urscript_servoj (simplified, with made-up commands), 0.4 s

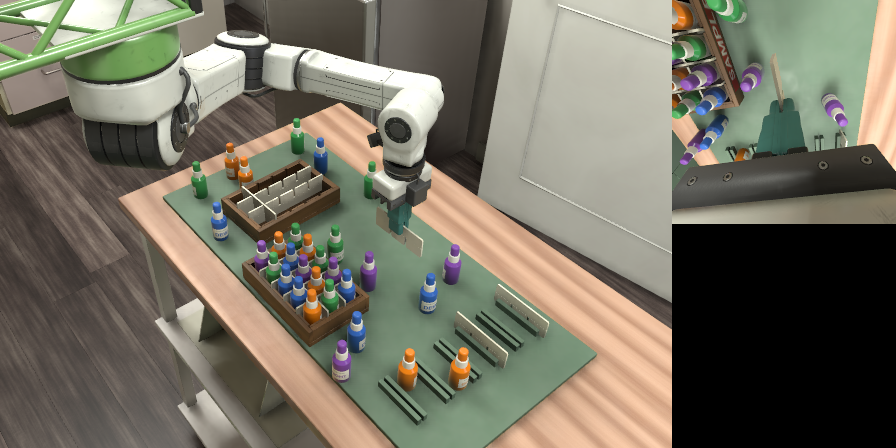R joints -43 74 94 109 -74 -92 22, 722 -99 156, 0 0 -100, 100 2 0, 2. Torso joints 605. Base. Camera 63 -747 992, 46 58 -67, 78 -62 0
servoj([-0.7477, 1.2932, 1.6333, 1.9076, -1.2836, -1.6036, 0.3884])
rq_move(249)
set_torso([0.605])
set_base([0.000, 0.000, 0.0000])

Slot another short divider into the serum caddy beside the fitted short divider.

servoj([-1.1127, 1.3272, 1.6948, 2.0277, -1.2975, -1.5742, 0.6128])
rq_move(255)
set_base([0.000, 0.000, 0.0004])
